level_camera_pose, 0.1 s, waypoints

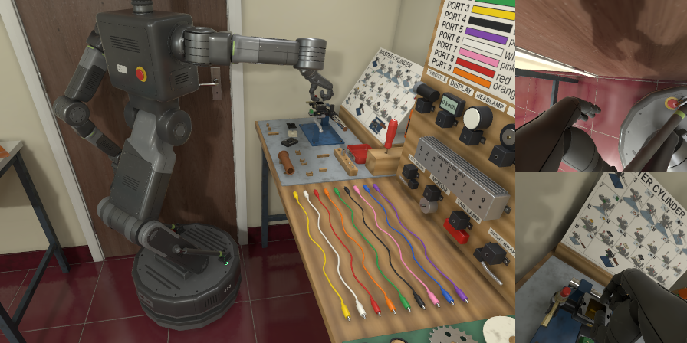R 271 525 1386, 1 100 2, 100 -1 8, 4, tips 17 33 106, 18 61 108, 7 43 73, -10 41 64, -22 39 58. L -603 952 1264, 38 83 -41, 71 -54 -45, 96, tips 15 12 123, 21 -106 124, 4 -106 125, -13 -107 122, -28 -104 102. Base. Camera 1484, 0 54 84, 100 0 0
R568631596501600502600499508004t500500500i500500500m500500500r500500500l500500500 L349738566538583459571446455096t500500500i500500500m500500500r500500500l500500500 B500500500

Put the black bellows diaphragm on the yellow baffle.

R568625596501600503600499509004t500500501m500500501r500500502l500500501 L349738566538583460570445455096
